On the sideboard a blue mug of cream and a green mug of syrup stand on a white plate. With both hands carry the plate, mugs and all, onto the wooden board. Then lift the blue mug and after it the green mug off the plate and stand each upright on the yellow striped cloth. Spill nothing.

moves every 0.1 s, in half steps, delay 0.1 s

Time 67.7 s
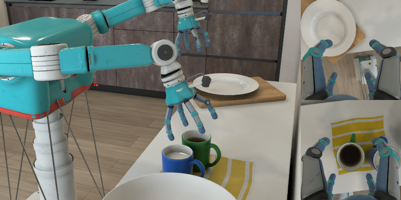C522 R523609477537591480410530469119t500434623i566500623m500566624r434500623e432565479 L539591602522597487524482405106t500560623i560500623m500440624r440500623e499552675

R443446532
R441458533
R446468530
R459476523
R474484515
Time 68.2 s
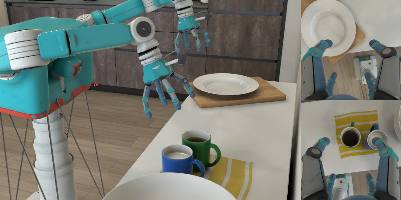C522 R508598484537591479410530468119t500434623i566500623m500566624r434500623e420555472 L539591602522597487524482405106t500560623i560500623m500440624r440500623e499552675

hold
hold
hold
R498498502
hold
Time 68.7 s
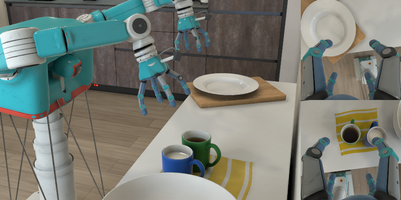C522 R506597486537591480410530469119t500434623i566500623m500566624r434500623e418554471 L539591602522597487524482405106t500560623i560500623m500440624r440500623e499552675

hold
hold
hold
hold
hold
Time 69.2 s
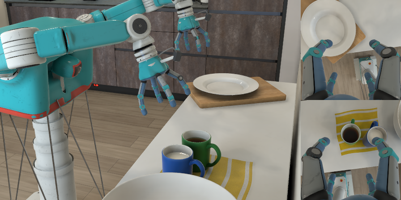C522 R506597486537591480410530469119t500434623i566500623m500566624r434500623e418554472 L539591602522597487524482405106t500560623i560500623m500440624r440500623e499552675

hold
hold
R498496500
hold
hold
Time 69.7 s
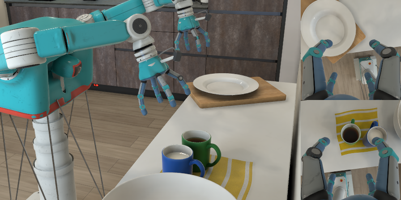C522 R506597486537591480410530468119t500434623i566500623m500566624r434500623e418554472 L539591602522597487524482405106t500560623i560500623m500440624r440500623e499552675

done
